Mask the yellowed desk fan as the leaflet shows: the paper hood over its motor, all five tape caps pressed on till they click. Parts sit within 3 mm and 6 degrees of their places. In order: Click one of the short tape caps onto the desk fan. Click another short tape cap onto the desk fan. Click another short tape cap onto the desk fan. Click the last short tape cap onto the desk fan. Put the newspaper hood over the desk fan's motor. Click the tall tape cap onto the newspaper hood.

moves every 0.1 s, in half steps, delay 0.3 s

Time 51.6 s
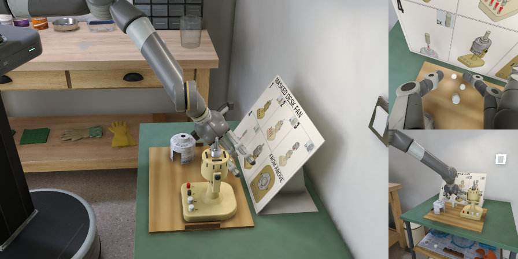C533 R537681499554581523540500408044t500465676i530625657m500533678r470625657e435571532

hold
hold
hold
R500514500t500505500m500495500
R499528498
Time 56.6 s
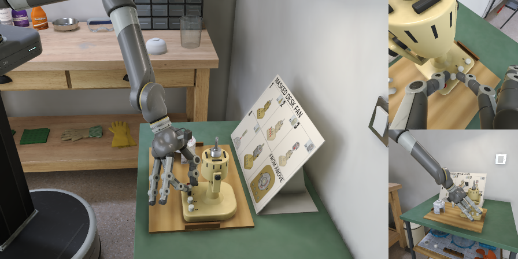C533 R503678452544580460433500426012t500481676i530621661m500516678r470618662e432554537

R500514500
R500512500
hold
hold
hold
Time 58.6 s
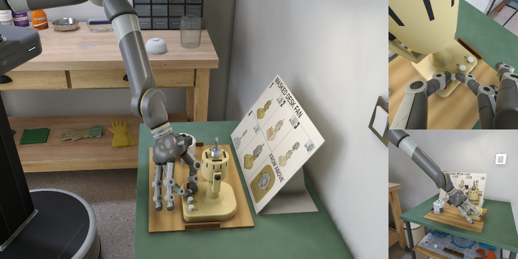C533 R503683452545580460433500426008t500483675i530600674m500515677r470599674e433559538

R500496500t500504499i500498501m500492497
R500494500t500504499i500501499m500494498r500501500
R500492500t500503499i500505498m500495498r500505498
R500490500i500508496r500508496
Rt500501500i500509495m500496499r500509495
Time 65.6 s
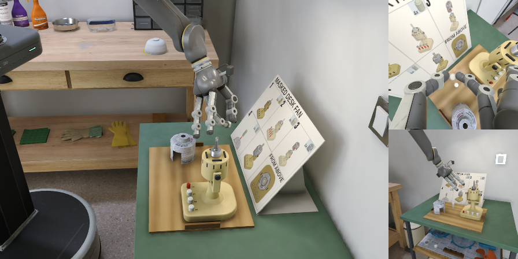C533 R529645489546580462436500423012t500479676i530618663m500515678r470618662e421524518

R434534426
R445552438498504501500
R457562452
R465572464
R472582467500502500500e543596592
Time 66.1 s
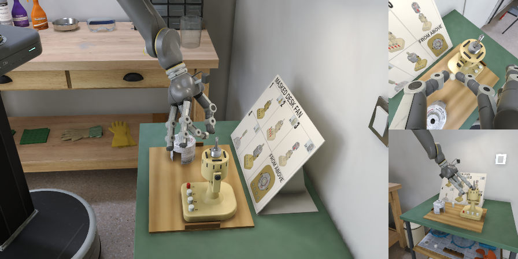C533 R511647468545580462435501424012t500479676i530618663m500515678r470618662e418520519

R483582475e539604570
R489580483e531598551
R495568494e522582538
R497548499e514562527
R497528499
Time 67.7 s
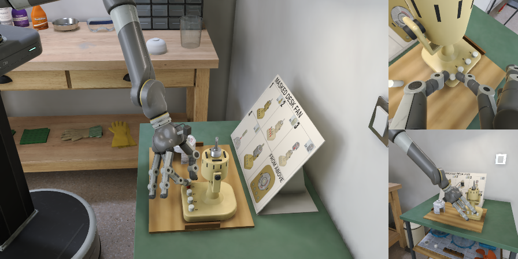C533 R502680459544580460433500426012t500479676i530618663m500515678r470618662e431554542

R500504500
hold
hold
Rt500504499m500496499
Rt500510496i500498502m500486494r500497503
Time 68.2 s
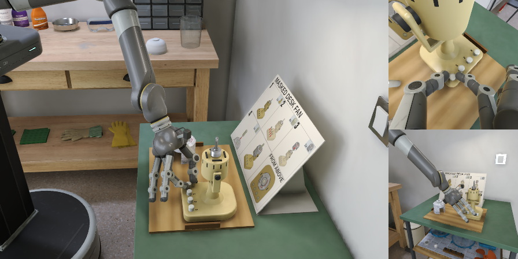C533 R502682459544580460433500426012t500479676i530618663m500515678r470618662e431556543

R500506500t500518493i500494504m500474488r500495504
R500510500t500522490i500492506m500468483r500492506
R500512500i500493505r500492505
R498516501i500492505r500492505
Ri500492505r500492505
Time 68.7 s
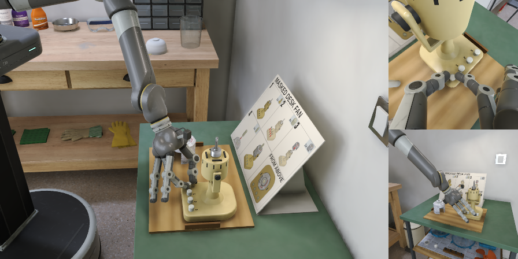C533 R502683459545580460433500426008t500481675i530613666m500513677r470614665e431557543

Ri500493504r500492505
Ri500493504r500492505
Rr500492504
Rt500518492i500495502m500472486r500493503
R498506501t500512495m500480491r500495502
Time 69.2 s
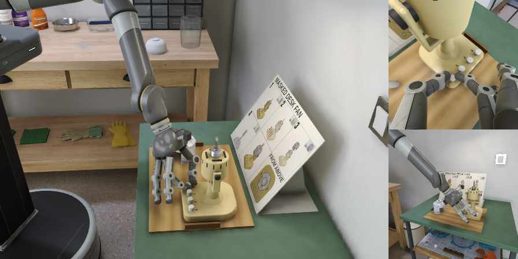C533 R503684459545580460433500426008t500482674i530603673m500513677r470602673e431558543

R498502501t500509497i500497501m500485494r500496502
R498498501t500506498i500496502m500489496r500498501
R498496501t500505499m500492498
R498494501t500504499i500498501m500493498
R498492501t500503499i500502499m500494498r500503499
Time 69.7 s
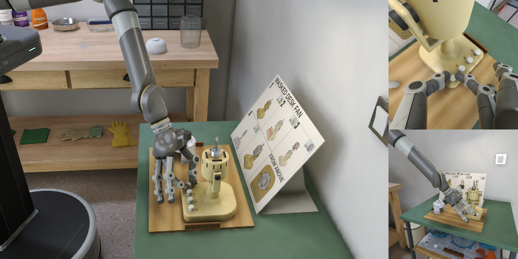C533 R502683459544580460433500426009t500481675i530597675m500514678r470594676e431557543

R500490500t500502500i500507497m500497499r500507496
R500490500i500510495r500511495
Ri500510494m500497499r500511494
R500498500i500508495m500497499r500509495
Ri500507496r500506496
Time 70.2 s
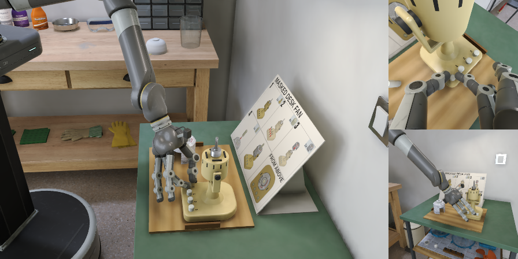C533 R502681459544580460433500426007t500482675i530600674m500513678r470600674e431555543

Ri500506497r500505497
Ri500504497r500504497
Ri500503498r500504498
Ri500502498r500503498
Ri500503498
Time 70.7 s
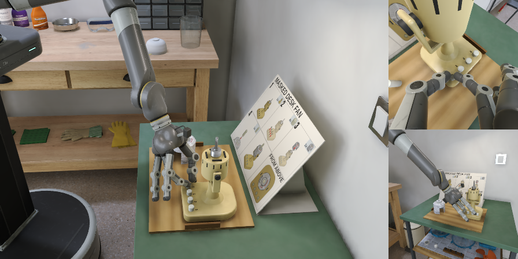C533 R502681459544580460433500426004t500483675i530611668m500511677r470611667e431555543

Rr500501499
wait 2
Rr500501499
R500496500t500498500i500501499m500502500r500501499
R500488500t500485502i500504497m500516503r500504497
R498480501500496500500t500470502i500508494m500536502r500508494
R497472504501488502500t500464501i500509493m500540501r500509493
R493470508499478503500t500470499m500532499
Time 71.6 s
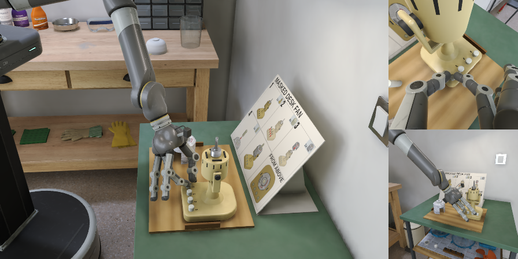C533 R502680459544580460433500426006t500482675i530615665m500511677r470615665e431554542

R486470516500468500500r500503497
R480472526500462500500t500490499m500508499
R478474532500462500500r500501499
R476480533501462502500
R477486534501460502500
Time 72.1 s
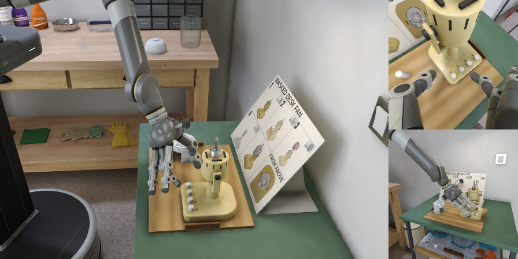C533 R500673462551581469449500414087t500444676i530624658m500555679r470624658e428550548

R478488536500460500500
R479488538500460500500
R479490538503460501500
R482494539503460501500
R484496538501460502500
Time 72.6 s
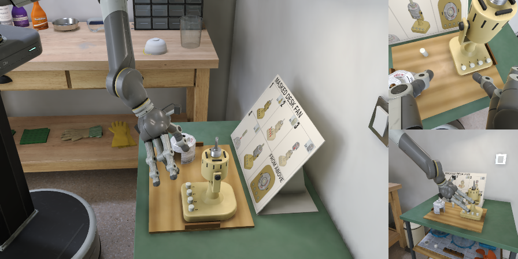C533 R494668472558581489484498401092t500441676i530624657m500557678r470625657e427547550

R485494541501460502500
R486494543501460502500
R488498542502460504500
R493498542504460503500
R497498542503460501500
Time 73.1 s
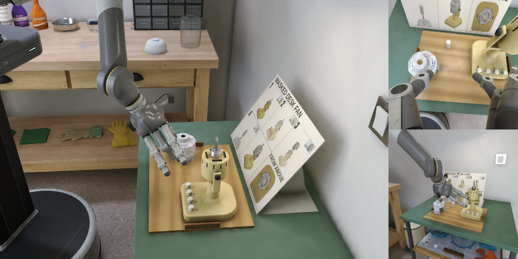C533 R490666484557581511522498402092t500441676i530624657m500557678r470625657e427542546

R502500542501460502500
R507500544501460502500
R518500543501462502500
R525502535501462502500
R530504527501464502500
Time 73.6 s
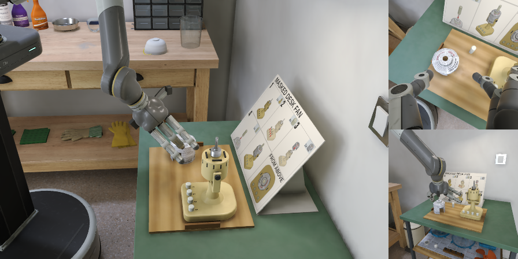C533 R488665497548582531557499418092t500441676i530624657m500557678r470625657e427540540

R531502516501470502500e512524480
R527500509500476500500e511524483
R520500503500484500500
R512500501500492500500
R504500500
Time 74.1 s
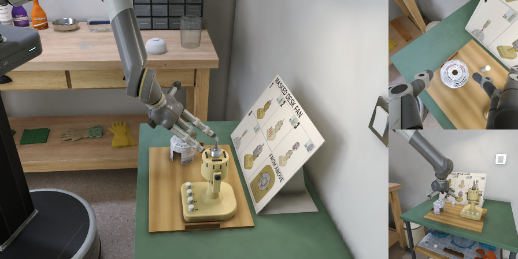C533 R495666505534583545580500440092t500441676i530624657m500557678r470625657e430545535

hold
hold
R500516500502500499500t500497500m500503500
R501534502t500496500
R500546500m500503500
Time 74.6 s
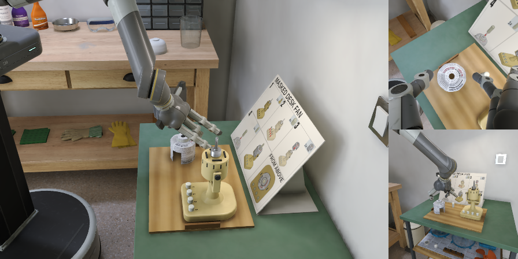C533 R497666505531583547584500445092t500441676i530624657m500557678r470625657e430546534

R500546500
R499536498500500500500
R500524500
R499514498
R500504500
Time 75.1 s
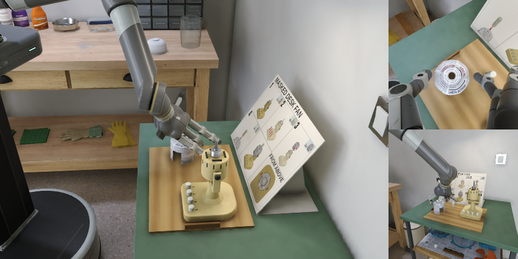C533 R498676505531582548584500446098t500438676i530624657m500559678r470625657e432554531

hold
hold
Rt500506500m500496500
Rm500495500
hold
Rm500495500
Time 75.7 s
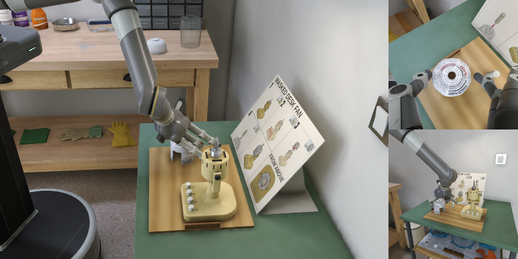C533 R498678505531582548584500445097t500438676i530624657m500559678r470625657e433555531

Rm500495500
Rm500495500
Rt500502500m500495500
Rt500504500m500495500
Rt500501500m500498500
Rt500503500i500497502m500495500r500495504
Ri500495504r500493506
Rt500503500i500494505m500494500r500493506
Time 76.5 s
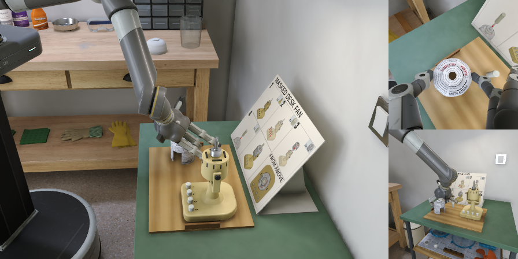C533 R498678505531582548584500445084t500444676i530624658m500551678r470625657e433555531

Rt500504500i500492506r500492506
Ri500492506r500492506
Ri500493505
R500498500i500494504r500494504
R500486500e497494508
R500472500500502500500e495484512
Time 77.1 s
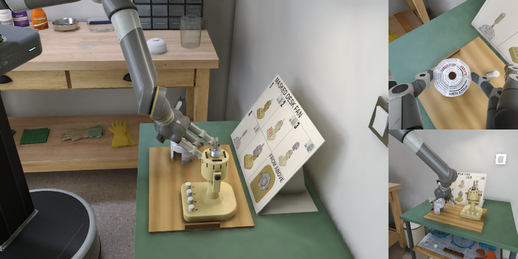C533 R498678505531582548584500445082t500444676i530614666m500550678r470613666e433555531

R500462500500514500500e490470521
R501454497500530500500
R509442491500544500500
R513432486500552500500
R517430480498556501500e469452561
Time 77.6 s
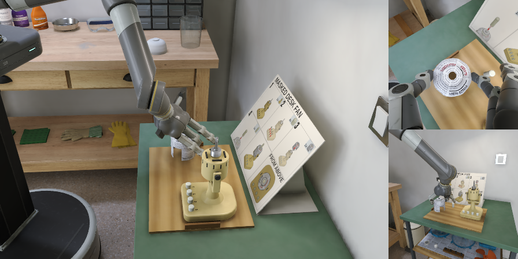C533 R498672505535582545579500439082t500444676i530609669m500550678r470609669e431548536

R518434477498558501500e468462564
R520436474500558500500e468470560
R523436470500558500500
R523438466497556499500
R522440464497556499500
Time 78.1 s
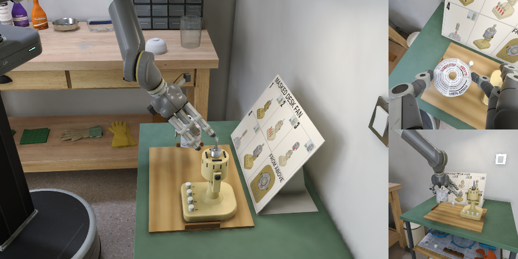C533 R502653499552582522539501408082t500444676i530609669m500550678r470609669e422536551

R522446464498556501500
R524448463498554501500
R523452461497550499500e487514536
R520454460497548499500e496538540
R520456460497548499500e502550539
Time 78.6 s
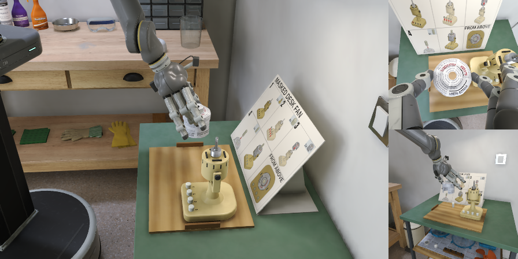C533 R508637489556583492485501401082t500444676i530609669m500550678r470609669e415532562

R520458460498550501500e508554529
R520458456498550501500e518560513
R522458450498554501500e523568501
R522458446499556498500e531572486
R521460442499558498500
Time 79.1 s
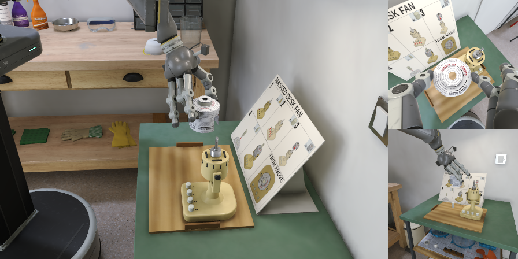C533 R513624477546583467442500419082t500444676i530609669m500550678r470609669e417544570

R521462437500558500500
R522470434500556500500
R521478435500552500500
R514494445500544500500
R510508459499536498500
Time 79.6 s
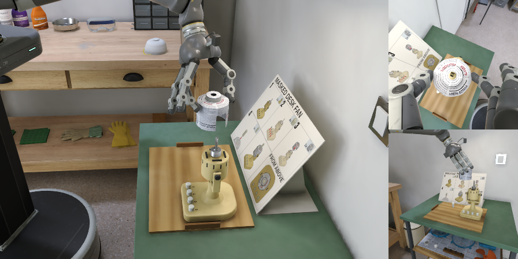C533 R518613461522583448408500461082t500444676i530609669m500550678r470609669e428561556

R507516478499524498500
R503516492500514500500
R501508497500506500500
hold
R500500500
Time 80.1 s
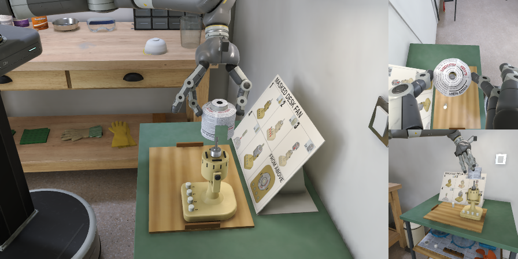C533 R521614450503582443400500495082t500444676i530609669m500550678r470609669e434567537

hold
R500502500
R500512500
R500528500
R500544500
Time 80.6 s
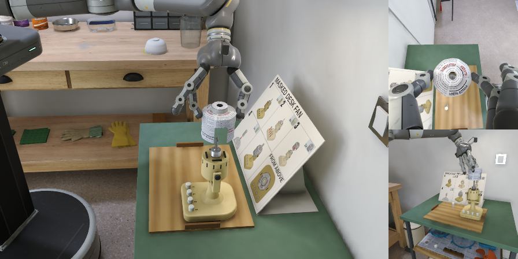C533 R521615450502582443400500496082t500444676i530609669m500550678r470609669e434567537

R500558500
R500570500
R500572500
R498570501e499548503
R498562501e500544500
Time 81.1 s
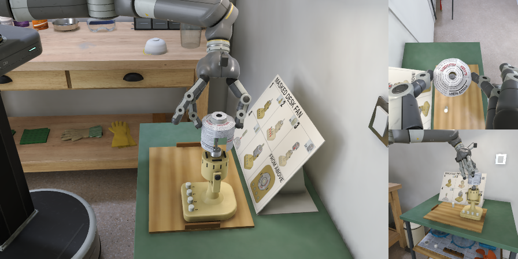C533 R521626450502583444400500496082t500444676i530609669m500550678r470609669e434574538

R500554500e499530498
R500544500
R500534500
R500524500
R500516500
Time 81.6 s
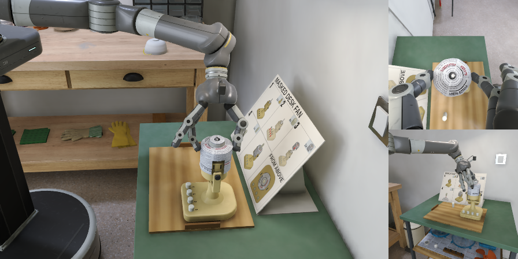C533 R521643450502582443400500496082t500444676i530609669m500550678r470609669e434583537

R500510500
hold
R500502500
hold
hold
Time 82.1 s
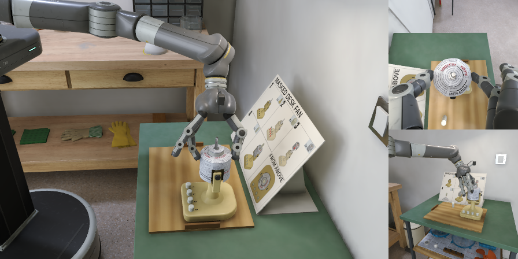C533 R521649450502582443400500496082t500444676i530609669m500550678r470609669e433585537

R500500500500502500500t500502500m500496500
Rt500501500m500499500
Rt500499500m500501500
Rt500497500m500502500
Rt500496500m500503500
